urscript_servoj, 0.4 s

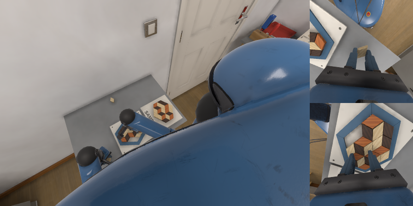R joints -35 -8 119 0 -111 93, 323 -45 56, 0 0 -100, 84 54 0, 40. L joints -15 -26 134 0 -108 38, 264 167 63, 0 1 -100, -39 92 1, 26. Torso joints 702. Base. Camera 82 -36 809, 38 -26 -89, -57 -82 0
servoj([-0.6089, -0.1389, 2.0697, 0.0021, -1.9289, 1.6145]) # right
rq_move(145) # right
servoj([-0.2653, -0.4484, 2.3323, -0.0079, -1.8826, 0.6641]) # left
rq_move(184) # left
set_torso([0.702])
set_base([0.000, 0.000, 0.0000])

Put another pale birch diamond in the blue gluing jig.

servoj([-0.5144, 0.0198, 1.9043, 0.0051, -1.9255, 1.4226]) # right
servoj([-0.4091, -0.3953, 2.2977, -0.0030, -1.9049, 0.5124]) # left
rq_move(194) # left
set_base([0.000, 0.000, 0.0001])
